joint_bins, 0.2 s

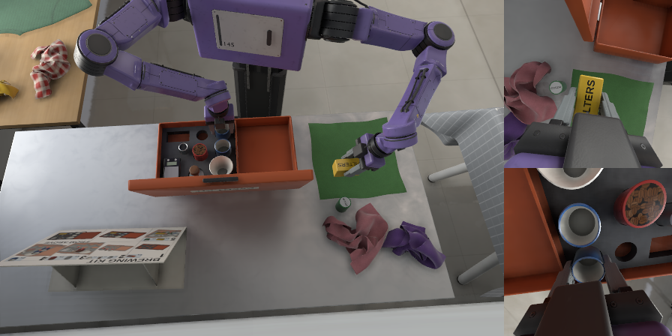R joints 104 25 51 134 -85 -67 112, 278 -71 59, 0 0 -100, 26 -97 -1, 54. L joints 133 106 43 121 -54 -92 -31, 387 361 155, 10 -40 -91, -97 -24 0, 44. Torso joints 838. Base. Camera 858 156 1111, -39 -8 -92, -19 98 -1

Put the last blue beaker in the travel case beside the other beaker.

125 127 127 126 125 128 128 134 128 128 128 128 128 128 128 112 128 128 128 128
